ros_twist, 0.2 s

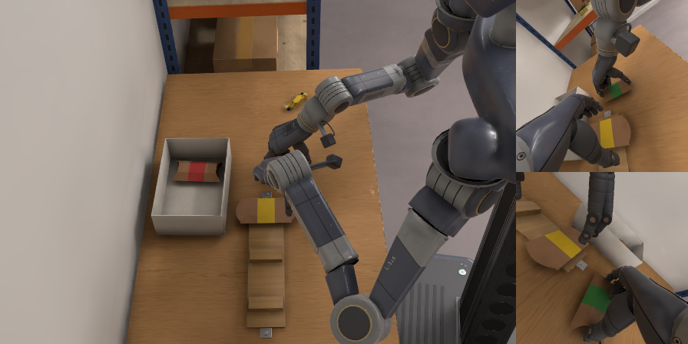R 440 -88 768, 0 0 -100, 96 28 0, 65, tips 15 -8 124, 15 100 125, 6 44 74, -10 40 66, -22 39 59. L 425 60 846, 0 1 -100, -46 89 1, 84, tips 15 3 124, 21 -96 126, 4 -96 125, -12 -97 122, -28 -97 106. Base. Camera 249 951 1993, 16 -63 -76, -98 -19 -5

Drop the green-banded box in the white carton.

right_twist: {linear: {x: 0.000, y: 0.000, z: 0.000}, angular: {x: 0.00, y: 0.00, z: 0.00}}
right_gripper: {position: 0.049}
right_thumb: {thumb_x: 0.003, thumb_y: 0.089, thumb_z: 0.009}
right_index: {index_x: 0.003, index_y: -0.086, index_z: 0.010}
right_middle: {middle_x: 0.000, middle_y: 0.000, middle_z: -0.013}
right_ring: {ring_x: 0.000, ring_y: 0.000, ring_z: -0.006}
right_little: {little_x: 0.000, little_y: 0.000, little_z: -0.008}
left_twist: {linear: {x: 0.000, y: 0.000, z: 0.000}, angular: {x: 0.00, y: 0.00, z: 0.00}}
left_gripper: {position: 0.084}
left_thumb: {thumb_x: 0.000, thumb_y: 0.000, thumb_z: 0.000}
left_index: {index_x: 0.000, index_y: 0.000, index_z: 0.000}
left_middle: {middle_x: 0.000, middle_y: 0.000, middle_z: 0.000}
left_ring: {ring_x: 0.000, ring_y: 0.000, ring_z: 0.000}
left_little: {little_x: 0.000, little_y: 0.000, little_z: 0.000}
cmd_vel: {linear: {x: 0.000, y: 0.000}, angular: {z: 0.00}}
